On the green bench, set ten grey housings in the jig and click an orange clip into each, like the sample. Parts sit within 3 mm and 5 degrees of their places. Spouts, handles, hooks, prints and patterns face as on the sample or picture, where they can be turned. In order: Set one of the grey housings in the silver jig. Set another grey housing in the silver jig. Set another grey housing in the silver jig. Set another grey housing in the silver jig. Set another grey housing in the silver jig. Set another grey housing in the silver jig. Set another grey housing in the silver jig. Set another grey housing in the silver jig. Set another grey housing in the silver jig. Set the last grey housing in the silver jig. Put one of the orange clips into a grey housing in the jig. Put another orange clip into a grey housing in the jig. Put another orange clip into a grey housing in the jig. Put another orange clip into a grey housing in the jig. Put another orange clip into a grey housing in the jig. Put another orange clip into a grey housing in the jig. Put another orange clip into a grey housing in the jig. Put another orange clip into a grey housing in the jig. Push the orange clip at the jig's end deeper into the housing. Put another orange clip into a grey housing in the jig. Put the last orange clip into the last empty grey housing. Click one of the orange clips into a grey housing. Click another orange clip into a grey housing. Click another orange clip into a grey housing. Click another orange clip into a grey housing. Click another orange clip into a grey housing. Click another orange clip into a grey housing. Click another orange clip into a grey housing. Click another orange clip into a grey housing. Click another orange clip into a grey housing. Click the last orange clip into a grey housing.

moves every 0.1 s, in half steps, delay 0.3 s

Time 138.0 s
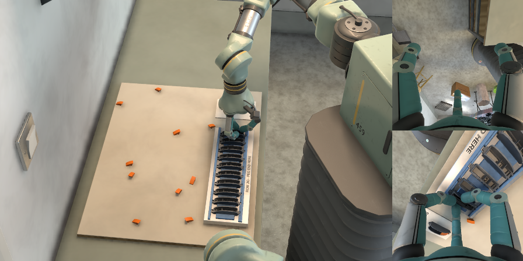C545 R530814560508599489400508498012t500488630i516506633m488503632e557722620 L515753377500600500469500595142t500582647i571459647m429459647e581699353

Rm494507500
Rt500497501m496504501
hold
Rt500499500
hold
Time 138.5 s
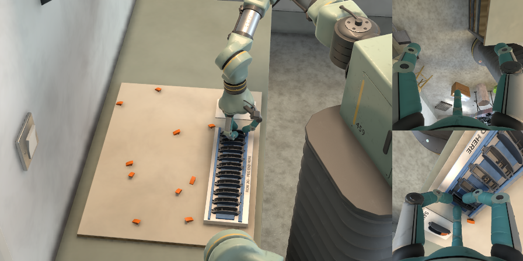C545 R530814560508599489400508498022t500481632i517510632m483509632e557722620 L515753377500600500469500595142t500582647i571459647m429459647e581699353

hold
R502494499
R502488499
R497478503500508500500
R487470514504522499500
R472468526505544496500
R455474541509568495500
